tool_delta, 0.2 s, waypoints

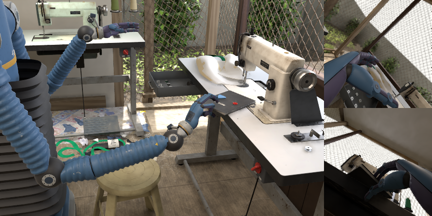R 235 583 1237, 83 7 55, 6 -100 4, 54, tips 15 5 143, 23 75 142, 6 74 142, -9 31 70. L -151 357 1694, 93 -6 -36, -36 3 -93, 116, tips 15 27 139, 23 -111 142, 6 -111 142, -11 -111 137. Camera 1345, 1 43 90, 100 -3 0

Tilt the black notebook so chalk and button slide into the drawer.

R501501503482503501490t500504500i500495500m500496500r500500500 L500500500500500500500
